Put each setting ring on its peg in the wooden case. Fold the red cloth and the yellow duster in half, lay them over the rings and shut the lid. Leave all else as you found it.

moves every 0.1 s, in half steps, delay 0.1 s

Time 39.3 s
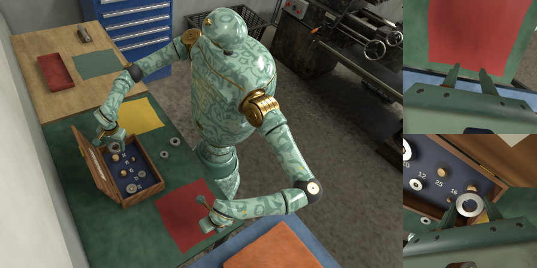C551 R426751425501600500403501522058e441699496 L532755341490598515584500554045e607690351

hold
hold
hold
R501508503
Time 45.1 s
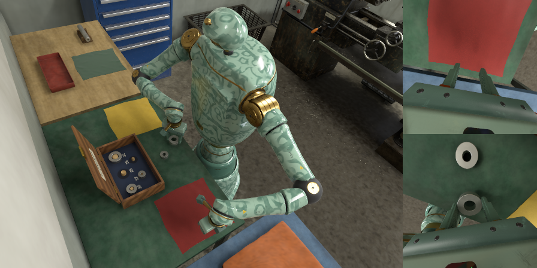C551 R489762451501600500406501534051e445713508 L532755342490598515584500554045e607690351

R438442445502518501500
R430450438500522500500
R428460434499524502500e491468473
R424476432499526502500e500482469
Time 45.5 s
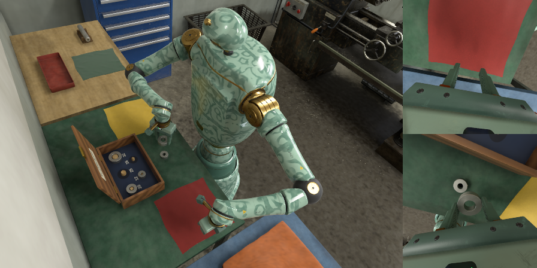C551 R477753440501600500411500546051e441704503 L532755341490598515584500555045e607690351

R424488429499528502500e504488467
R422496428499530502500
R419498429499532502500
R419498429499532502500
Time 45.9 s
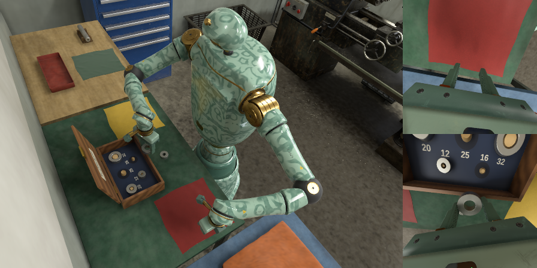C551 R458751423501600501425500566051e443700493 L532755341490598515584500555045e607690351

R422498428499530502500
R426500430499530502500
R430500435499528502500
R445500452498520503500
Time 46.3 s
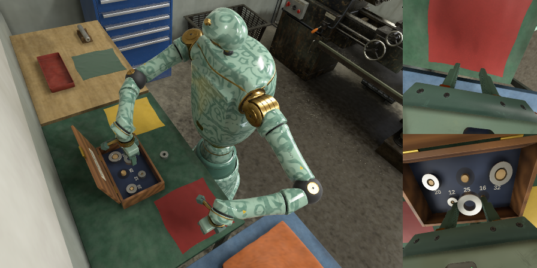C551 R442751408502600501441500581051e448696479 L532755341490598514584500555045e607690351

R464498471498512503500
R484498488
R495498497499502502500
hold
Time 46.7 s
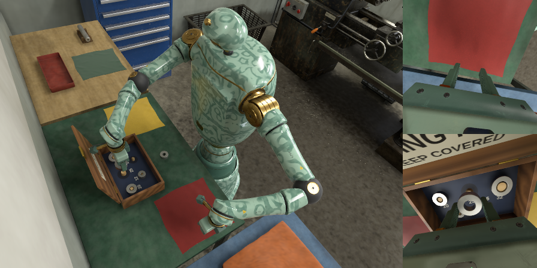C551 R437750404500600500446500584051e451694475 L532755341490598515584500554045e607690351

hold
R500510500
R500522500
R502540501
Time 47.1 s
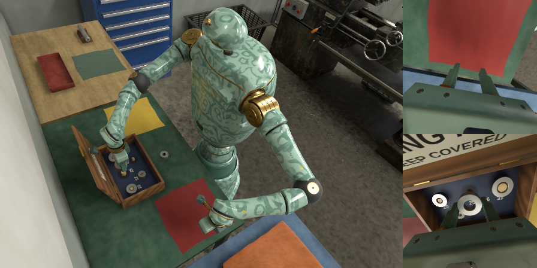C551 R437752404500600500446500584051e451695475 L532755342490598515584500555045e607690351

R503550499
R502550501
R502542501
R500532500
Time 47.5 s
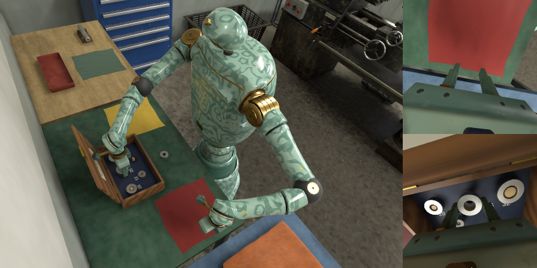C551 R437763404500600500446500584051e455700473 L532755341490598515584500555045e607690351

R502524501
R500516500
R500508500
R500502500
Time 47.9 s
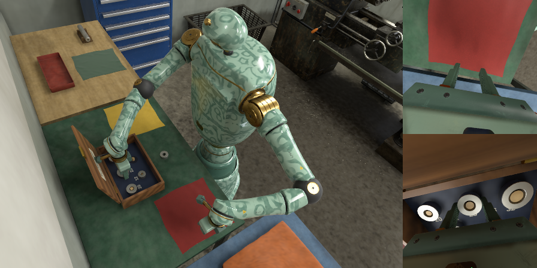C551 R437768404500600500446500584051e456701473 L532755341490598515584500554045e607690351

hold
hold
R500500500500502500510
R500496500500502500509
R500484500500500500500
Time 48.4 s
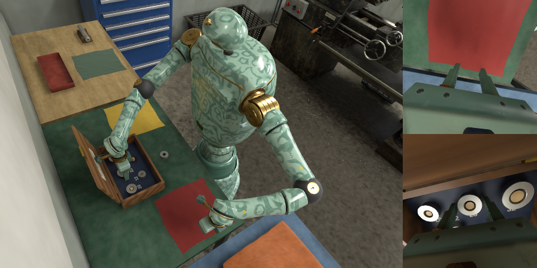C551 R437768404500600500447500585061e456701473 L532755342490598515584500555045e607690351

R501468503
R511446509
R524432518
R547440531
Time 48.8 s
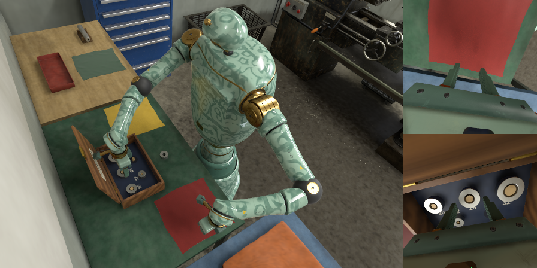C551 R440757405500600499446500584060e451699477 L532755341490598515584500555045e607690351

R568458547
R584478559
R592494564
R594504565
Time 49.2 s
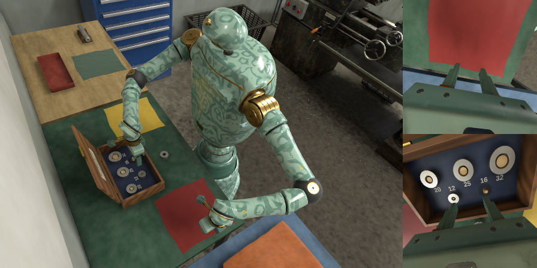C551 R456752416499600499446501584060e445700488 L532755342490598515584500554045e607690351

R592510564
R589522562e499522528
R584530559e507530523
R564528544
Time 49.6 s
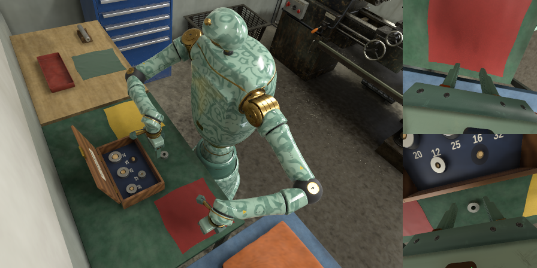C551 R474756429500600499446500584060e444704495 L532755342490598515584500554045e607690351

R543520529
R522512514
hold
hold
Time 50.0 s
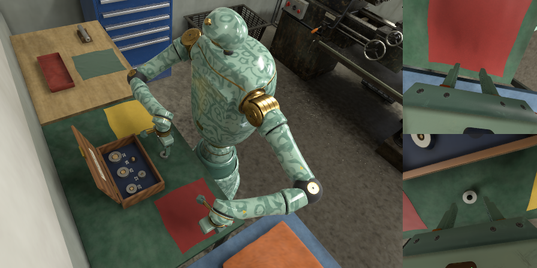C551 R480759433500600500446500584060e445706496 L532755342490598515584500555045e607690351

hold
R502510501
R502524501
R502540501
R502550501
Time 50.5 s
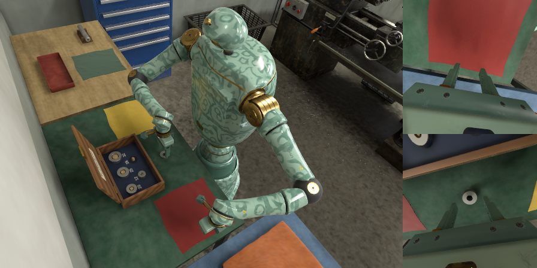C551 R480761433500600500446500584060e446708496 L532755342490598515584500554045e607690351

R502544501
R503530502
R502514501
hold
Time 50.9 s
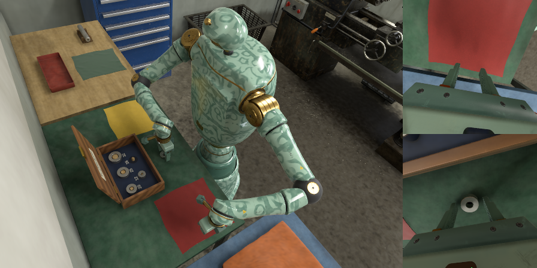C551 R481771433500600500446500584060e449714498 L532755342490598515584500554045e607690351

R500500500
R502500501500500500470
hold
hold
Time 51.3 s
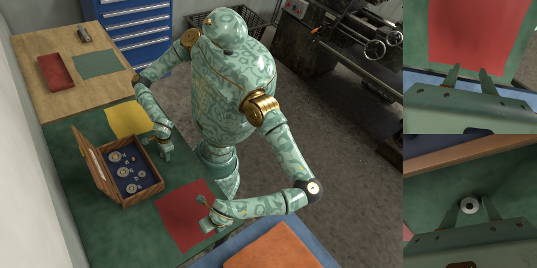C551 R481771433500600500446500584039e449714498 L532755341490598515584500554045e607690351

hold
R500496500
R500486500
R496470500
R488444497e482472496
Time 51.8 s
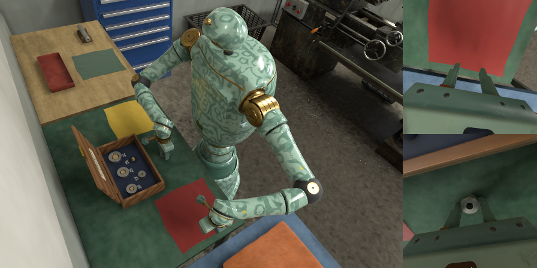C551 R481769433501600500446500584039e448712497 L532755342490598515584500555045e607690351

R474424493
R455424489
R437434484
R417456479
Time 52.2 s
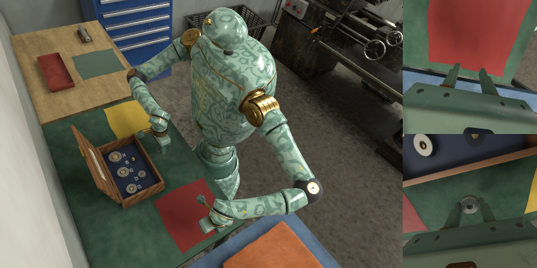C551 R474755431501600500446500584039e442702496 L532754341490598515584500554045e607690351

R405478474e491486504
R401494474
R407500475
R427498481
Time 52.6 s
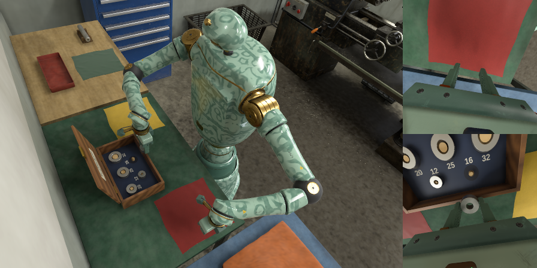C551 R454751426501600501446500584039e441699496 L532755341490598515584500555045e607690351

R454498488
R478498494
hold
hold
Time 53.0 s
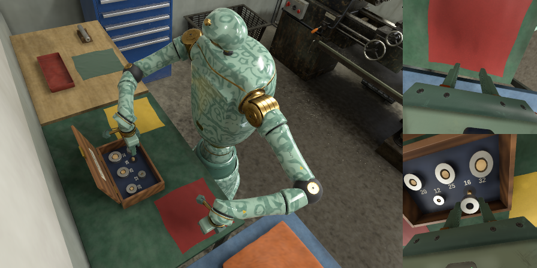C551 R445750423501600500446500584039e441699495 L532755341490598515584500554045e607690351

hold
R499510502
R499524502
R502540501
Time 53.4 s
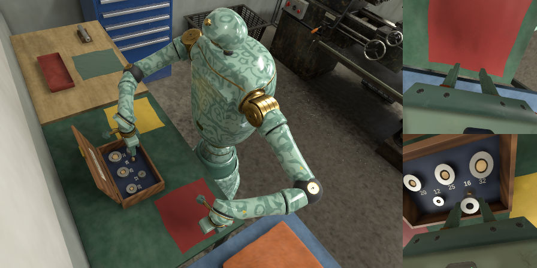C551 R445752423500600500446500584039e441699495 L532755342490598515584500554045e607690351

R502550501
R502550501
R502544501
R502534501
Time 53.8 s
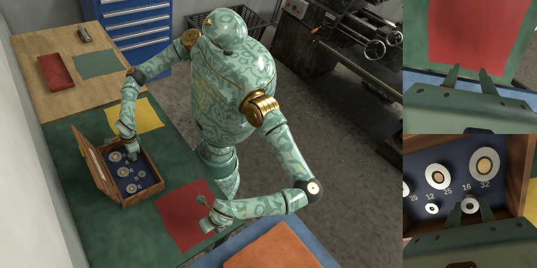C551 R445764423501600500446500584039e445706495 L532755342490598515584500555045e607690351

R502524501
R500514500
R500508500
hold
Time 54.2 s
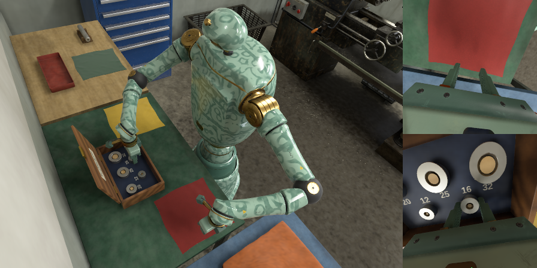C551 R445767423500600500446500584039e446708495 L532755342490598515584500554045e607690351

hold
hold
R499500502500500500510 L500516500
R499498502500500500509 L500534500501502498500
R500486500 L500554500
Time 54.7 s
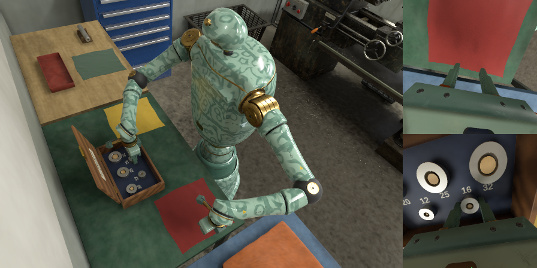C551 R445768423500600500446500584049e446708496 L532757341490598515584500554045e606693352

R503470499 L499564502
R508448505 L501554503e494544517
R518434509500496500500 L502532501e496530514
R530440505499488502500e489478503 L502514501
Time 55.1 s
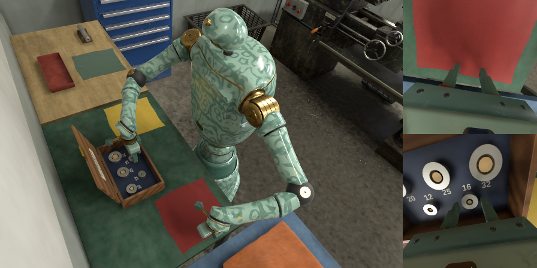C551 R446762424500600500446500584048e444705496 L532768341491598516584499554045e605701354

R540456499497482501500
R543474487497474501500
R543490477497466501500
R545498474496462500500 L500498500
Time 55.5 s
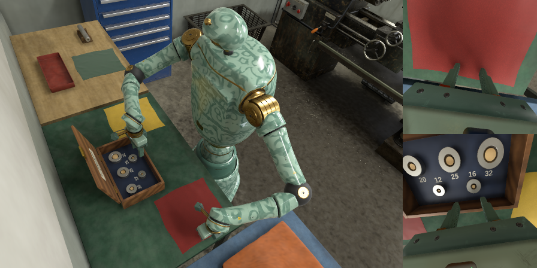C551 R453752423499600498436501577048e442702495 L532770342491598515584499554045e605703355

R545498474496462500500
R543496472496462500500
R541498471494462501500
R543498472494462501500
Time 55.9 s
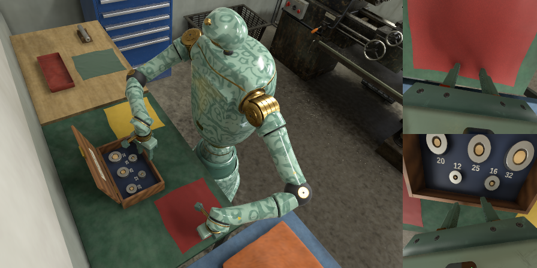C551 R462752417500600495417503556048e446703490 L532770342491598515584499554045e605702355

R543498472494462501500
R543498472494464501500e523516474
R543498472494464501497
R543498472496462500500
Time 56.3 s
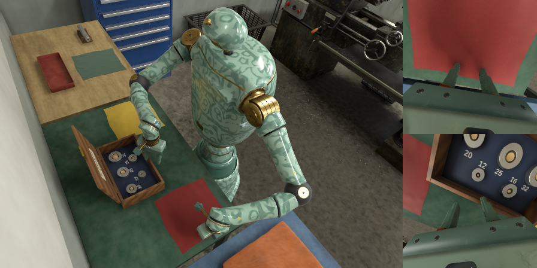C551 R471751411501600492405503530048e450706484 L532770341491598515584499554045e605702355

R543498472496462500500
R543498472494462501500
R545498474494462501500
R546500472494464501500
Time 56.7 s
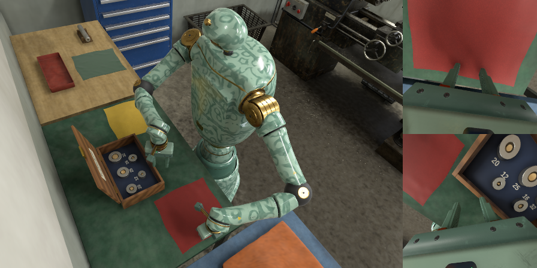C551 R482751404504599489400503498045e456707477 L532770341491598515584499554045e605702355

R545504469494464501500
R547516463494462501500
R551532456493462500500
R554546451493464500500
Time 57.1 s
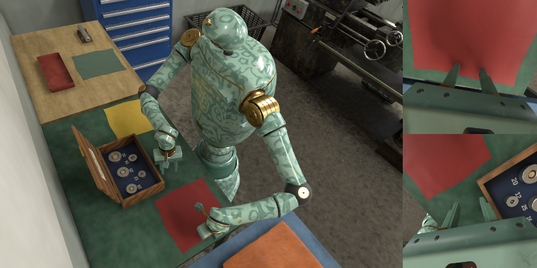C551 R490753398506599487403502474045e462709472 L532770341491598515584499554045e605702355

R555554449494466501500
R548556457496472500500
R533552469496480500500
R518538483497488501500
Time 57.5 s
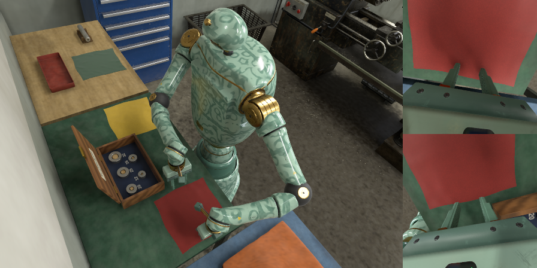C551 R501764388509599486413501451045e475712464 L532770341491598515584499554045e605703355

R506524494
R503510499497500501500
R500504500
hold
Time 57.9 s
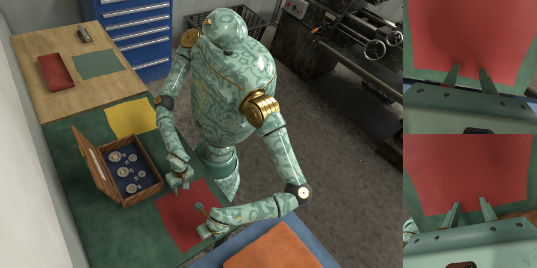C551 R504770385510599486416500446045e479713463 L532770341491598515584499554045e605702355

hold
hold
R499502502 L500504500
R497506501 L500508500
R497508501 L502508501
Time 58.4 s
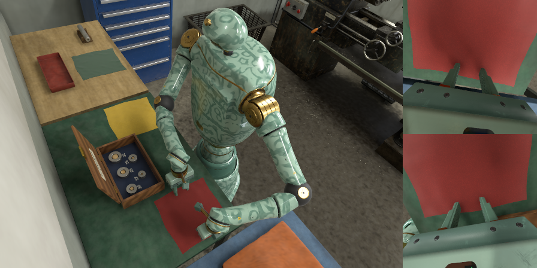C551 R503771385510598485416500446045e479713463 L532770341491598515584499554045e605703356

R500506500 L501506503
R501506498 L501506503
hold
hold
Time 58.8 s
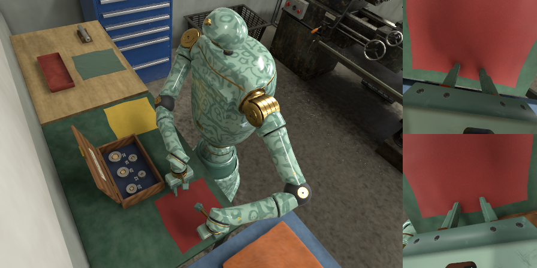C551 R503771385509598485416500446045e480713463 L532771341491599515584500554045e605703356

R500506500502500501495 L502506501501500498495
R500506500501500503490 L502506501499500497490
hold
R500506500498500499493 L501506503502500501493
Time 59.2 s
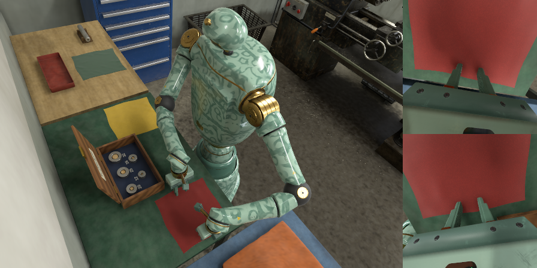C551 R503771385508599485416499446035e480713463 L532771341491599514584500554036e605703356

L501506503502500501500
R498506499500500500492 L502506501501500498492
hold
R498506499500500500490 L502506501503500499490
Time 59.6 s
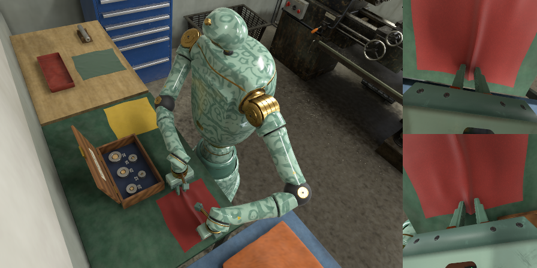C551 R503771385508599485416499446022e480713463 L532771341491599514584500554022e605703356

R498506499500500500490
R499506502502500501494 L502504501498500499494
R499504502502500501494 L502504501498500499494
L502502501
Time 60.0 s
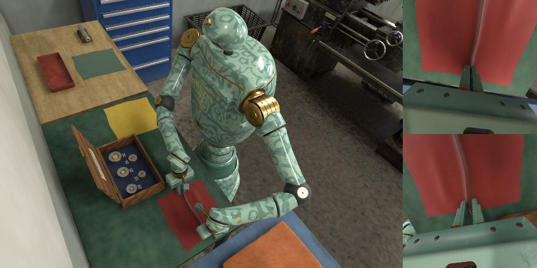C551 R503771385508599486416499446004e480713463 L532771341491599514584500554003e605703356

R498500499500500500495 L502500501501500498500
L502498501
hold
R499498502
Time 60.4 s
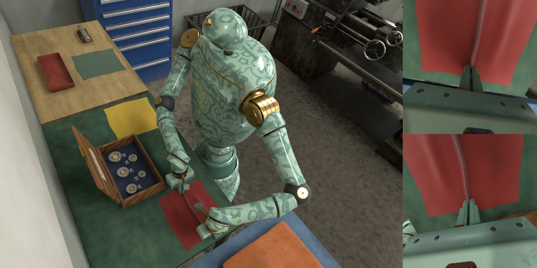C551 R503771385508599486416499446002e480713463 L532771341492599514584499554003e605703355

hold
hold
R500500500
hold
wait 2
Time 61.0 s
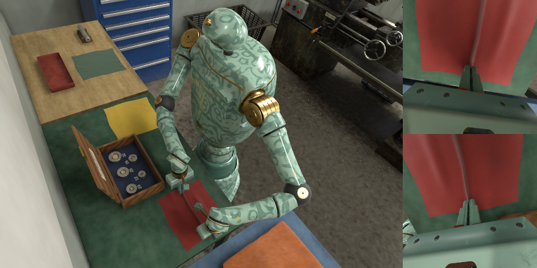C551 R503771385508599486416499446002e480713463 L532771341492599514584499554003e605703355

L502500501498500499504
L502500501498500499495
hold
L500498500502500501500
hold
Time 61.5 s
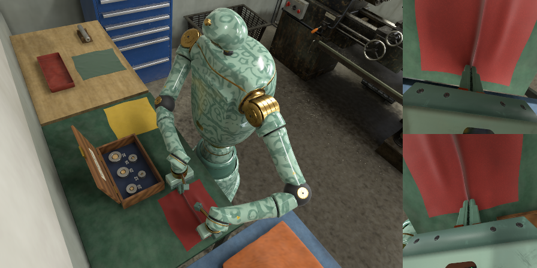C551 R503771385508599486416499446002e480713463 L532771342492599514584499554002e605703355

hold
hold
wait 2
R499488502 L499490502
R499474502 L499476502
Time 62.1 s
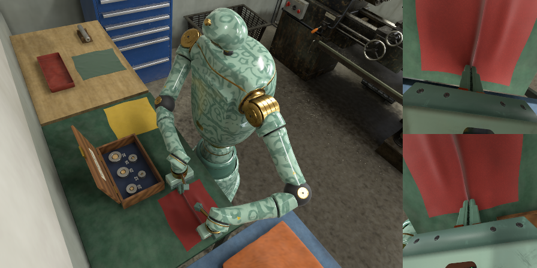C551 R503771385508599486416499446002e480713463 L532770341492599514584499554002e605702355

R500456500 L500456500
R501440503 L502442501
R497428505 L499430506
R492424514 L492426514
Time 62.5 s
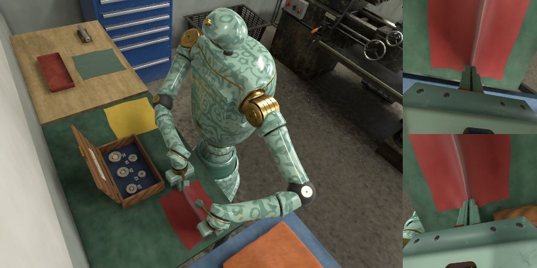C551 R503762385508599485416499446002e477711462 L532762341492599514584500554002e606697353

R483422527500500500500 L480422528
R474422542 L472422541
R465428556501500498500 L464426555502500501500
R460438565 L456436567
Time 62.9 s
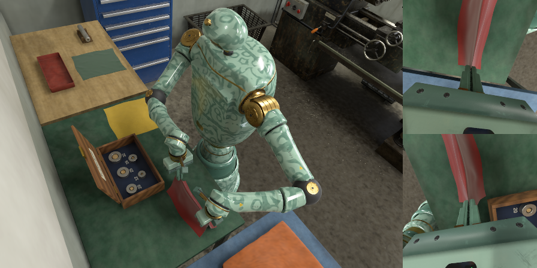C551 R500746390508598484416498446002e468706465 L528746347492599514584500554002e605688349

R452456574 L450454577
R447474582 L444472583
R441486588 L441482588
R440490590e445500586 L440486590e411546499
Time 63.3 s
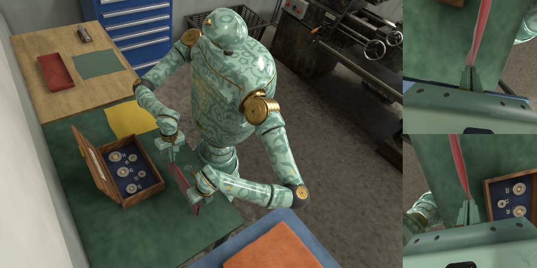C551 R490736406508598484416499447002e453701476 L518736362491599514584500554002e594694347

R440490592e451500590 L440488590e404540504
R441490591e456496593 L440488590e400530506
R438492589e462492596 L440488590
R436492585e469492596 L438488584
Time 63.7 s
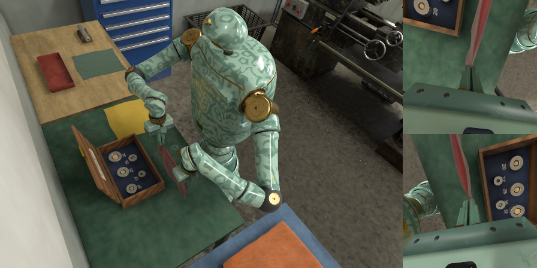C551 R476733427509598484416499446002e440701500 L503733384491599514584500554002e568703348

R427490572e476492588 L428488571
R417490554 L418488553499500502500
R409490529501500503500 L411488530498500503500
R410492508497502505500 L410490508497500508500
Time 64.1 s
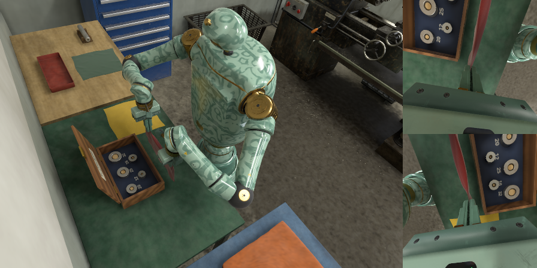C551 R459731440509598485416499446002e436699516 L487731397491599514584500554002e546703353

R422502489494502510500 L421500486494498513500
R437516477492504514500 L436516474492496516500e481534531
R452534475489504517500 L453534473491496518500e501552533
R464548478489504517500 L464550475489496517500e514560535
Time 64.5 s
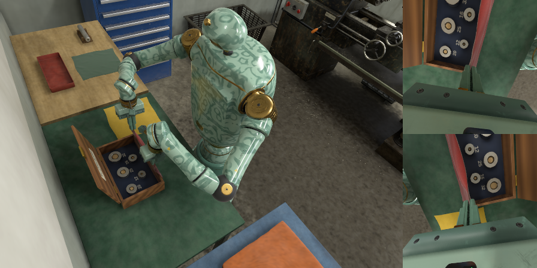C551 R445732438503598481415493448002e437700517 L473732395485598510583507555002e539706358

R467554477489504517500 L465554476489496517500
R464554475489504517500e533554497 L465552473489496517500
R462552474489504517500 L463552472488496519500
R465550473489504517500 L461552471488496519500
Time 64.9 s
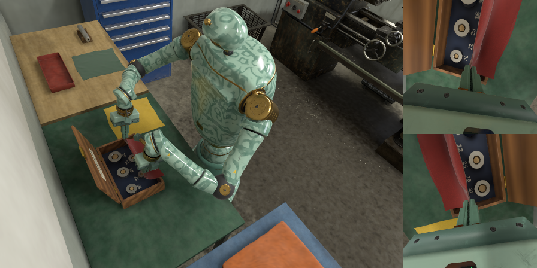C551 R435744433490596474416478451002e444713516 L463743390472596502580522556002e542719367

R462550474487504518500 L461552471489496517500
R462550474487504518500 L462550470489496517500
R467546477491502515500 L467548473489496517500
R475540480492502514500 L476542478491498515500
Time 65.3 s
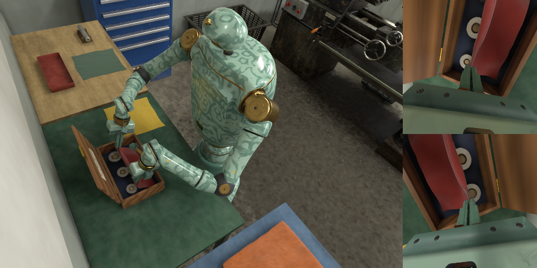C551 R426754427479592467418465455002e449719516 L455754384462592494575535556002e544724372

R487530487494502510500 L486530484494498510500
R494518494496502507500 L495518490496498507500
R498508499 L499510494
hold
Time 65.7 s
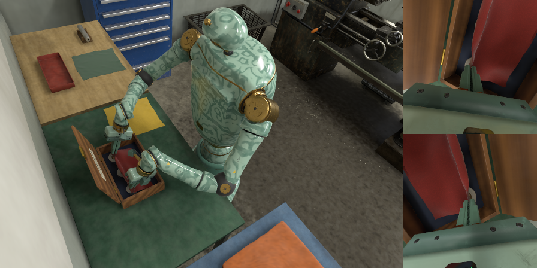C551 R423759425473589464420459457002e450720516 L451759382456589491573541555002e545726373

hold
hold
R501498498500500500516 L501498498500500500516
R501494498 L502496501
R503486502 L503486502
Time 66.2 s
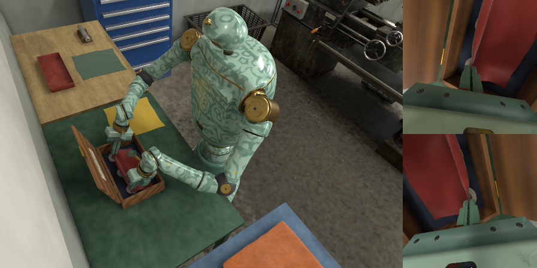C551 R423760425473589464420458458011e450721516 L452760382456589490572542555011e545726373

R507474507 L508474505501500498500
R516456512501498494500 L517456511503502495500
R523444519506498490500 L525444520506502490500
R523448538509498485500 L527450540509504485500
